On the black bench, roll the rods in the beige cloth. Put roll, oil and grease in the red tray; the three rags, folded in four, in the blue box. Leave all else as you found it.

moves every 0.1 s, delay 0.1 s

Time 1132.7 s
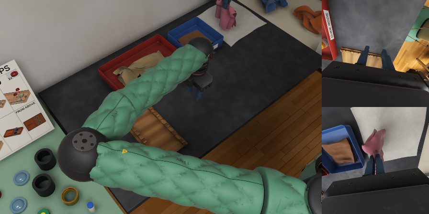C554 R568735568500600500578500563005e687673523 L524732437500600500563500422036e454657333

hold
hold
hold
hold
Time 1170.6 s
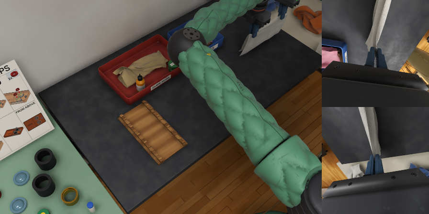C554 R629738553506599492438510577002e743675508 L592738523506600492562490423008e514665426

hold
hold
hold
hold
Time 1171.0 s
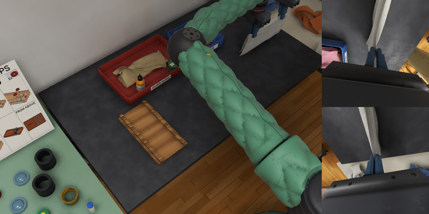C554 R629738553506599492438510577002e743675508 L593738523506600492562490423008e514665426

hold
R501499498 L501499497
R502500497501500501500 L502500495501500501500
R503502494502500502500 L504502493502500502500
R504503492503500502500 L506504491503500502500
R506505491504500503500 L507506490504500503500
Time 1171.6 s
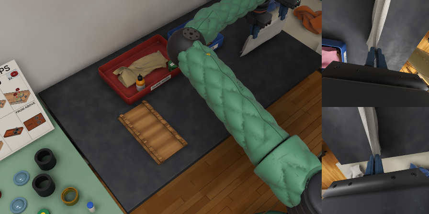C554 R630739552505600494437508578002e745676507 L594739521505600494563492422008e513665425

R506507491505500504500 L507507489505500504500
R506508490504500504500 L508508488504500504500
R507508490504500503500 L507508489504500503500
R507509490504500503500 L507509489504500503500e506500504
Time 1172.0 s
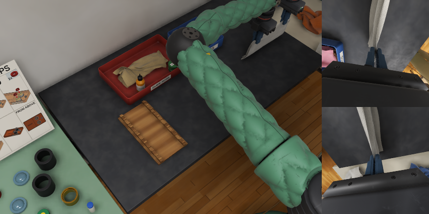C554 R633743549500600500437500578002e751677503 L597743517500600500563500422008e513664425

R507509490504500503500 L507509489504500503500
R508509489504500503500 L508509489504500503500
R507509489504500503500 L507509489504500503500
R507509490504500503500 L507509490504500503500
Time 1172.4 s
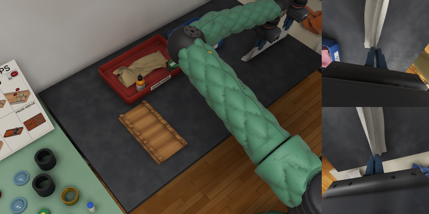C554 R636748545495600506437493578002e757678499 L600748513495600506562508422008e513662425

R507509490504500503500 L507510490504500503500
R507509491504500503500 L506509490504500503500
R506509491504500503500 L506508491504500503500
R506508491504500503500 L506508491503500503500
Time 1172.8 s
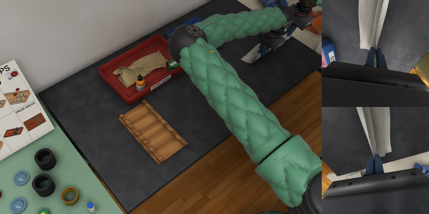C554 R639753541491599512438485577002e763679495 L603752509490599512562516423008e514662425

R506507491504500503500 L505509491503500503500
R505508491504500504500 L506508491504500503500
R506508491504500504500 L506508491504500503500
R506507492504500503500 L505508492504500503500e510501506
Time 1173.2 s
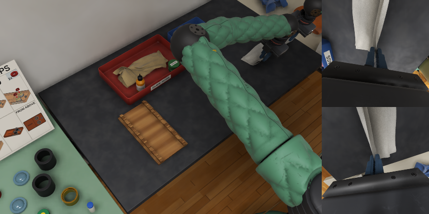C554 R642757538486597518439478576002e768680491 L606757506486597518561523424008e516662426

R505507493503500502500 L505508492504500503500
R505507493503500503500 L505506493503500503500
R504506493504500503500 L504505493503500503500
R504505493504500503500 L504505493503500503500
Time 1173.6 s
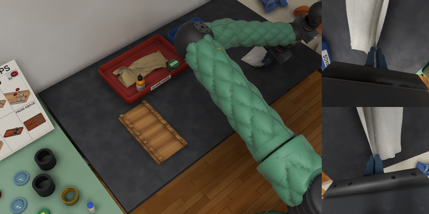C554 R644761535482596522440471575002e772680487 L608761503482596523560529425008e518661428

R504505493503500502500 L504505493504500502500
R504504494503500502500 L503505494503500502500
R503503495503500502500 L503504494503500502500
R502502496502500502500 L502502496502499502500
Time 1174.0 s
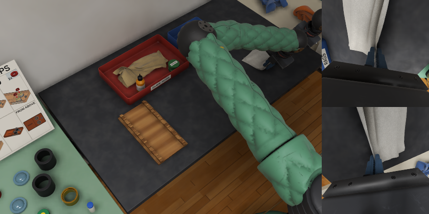C554 R646764533478594527441465573002e775680484 L610764501478594528558535427008e520661429

R501501497 L501501497
R501500498501500500500
hold
R500498499
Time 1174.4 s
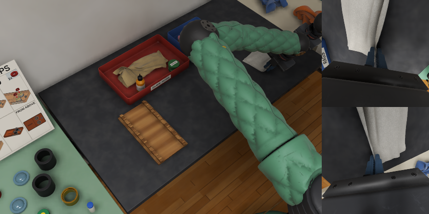C554 R646765532477593529442463572002e777680483 L610765500476593529558537428008e522661430

hold
R500498499500500500522 L500498499501500500516
R501497498 L501497498
R502495496 L501495496
R502494495 L502495495
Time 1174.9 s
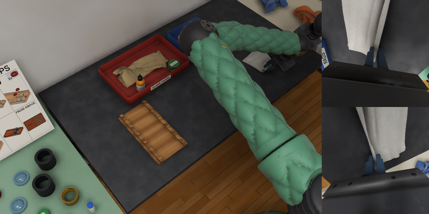C554 R647765532477593529442463572019e777680483 L611765500476593530558538428021e522661430

R502495495 L503495495
R503495495 L503495495
R503495495 L503495495
R502496496 L502497496
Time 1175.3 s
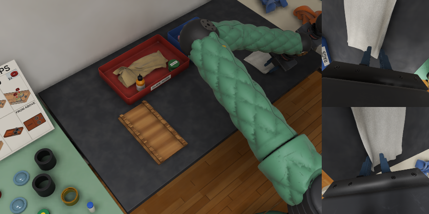C554 R648763530477593529442463572024e778680481 L612763499476592530558538428024e522660430

hold
hold
hold
R500498498 L501498497
R502497496 L502497496
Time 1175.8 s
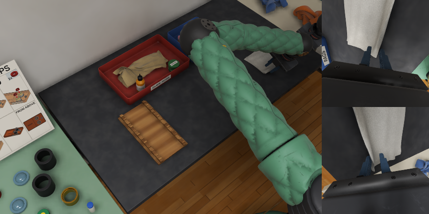C554 R648763529477593529442463572024e779680481 L612763498476593530558538428024e522660430

R504495494 L503495495
R505494493 L505494493
R504493492 L505493491499500500500
R504491491499500499500 L504491491498500499500e502498501
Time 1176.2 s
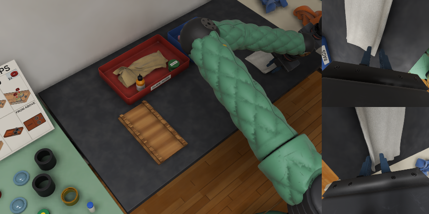C554 R650762528477593529442463572024e781679479 L614761496476593530558538428024e522659430

R503489492497500498500 L503489492497500498500
R502488495496500497500 L501488493497500497500
R500487497496500496500 L499488494496500496500
R499487497496500496500 L498487495496500496500
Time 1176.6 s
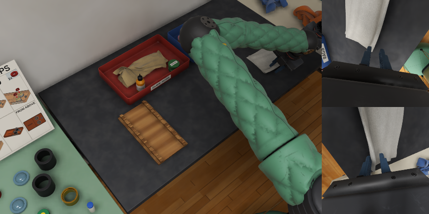C554 R651758525479594526441467573024e781678478 L615757493479594526559534427024e521657429

R499488497496500497500 L499488496496500497500
R500489497496500497500 L500490496497500498500
R500492497 L500493497498500498500
R500495498499500499500 L500495497
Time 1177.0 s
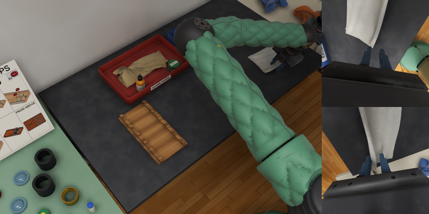C554 R651753525484597520439474575024e780678480 L615753492483596521561527425024e518656427

R500496498 L499496498499500499500
hold
hold
hold
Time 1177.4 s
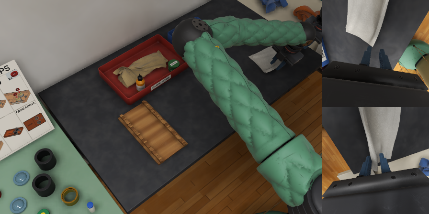C554 R651752524485597519439476576024e779678480 L614752492485597519561524425024e516657426

hold
R498498499500502500514 L497498496500500500512
R496498499499504500500 L493496494
R493497498498507500500 L486492490499500499500e490497493
R491496498497511499500 L480490486498500498500
